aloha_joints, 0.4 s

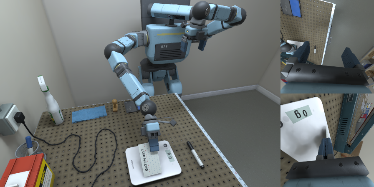R joints 98 33 -123 59 -114 27 -32, 904 -402 88, 79 -5 -62, 61 -5 79, 0. L joints 120 -1 -94 68 -61 97 -111, 573 -103 387, 0 0 -100, 0 100 0, 94. Torso joints 279. Camera 1247 -561 651, -78 21 -59, 25 97 2
[2.088, -0.011, -1.642, 1.182, -1.063, 1.695, -1.935, 1.00, 1.705, 0.585, -2.154, 1.037, -1.990, 0.466, -0.561, 0.00, 0.279]

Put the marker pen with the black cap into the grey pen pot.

[2.088, -0.011, -1.642, 1.183, -1.063, 1.695, -1.935, 1.00, 1.702, 0.621, -2.154, 1.108, -2.092, 0.474, -0.467, 0.43, 0.279]
